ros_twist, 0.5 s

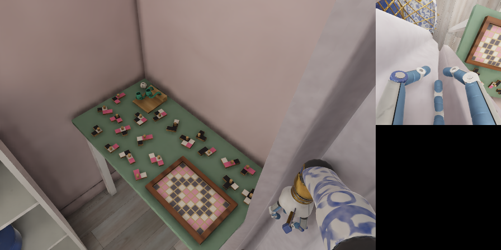R 260 -273 973, 1 -1 -100, 87 -49 1, 28, tips 0 -27 147, 17 10 147, -17 10 147. Base. Camera 358 170 1784, 32 -55 -77, -85 -53 3

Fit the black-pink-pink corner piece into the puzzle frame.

twist: {linear: {x: -0.001, y: 0.000, z: -0.002}, angular: {x: 0.00, y: 0.01, z: -0.01}}
gripper: {position: 0.018}
thumb: {thumb_x: 0.000, thumb_y: 0.006, thumb_z: -0.002}
index: {index_x: -0.010, index_y: -0.007, index_z: -0.003}
middle: {middle_x: 0.008, middle_y: -0.006, middle_z: -0.003}
cmd_vel: {linear: {x: 0.000, y: 0.000}, angular: {z: 0.000}}
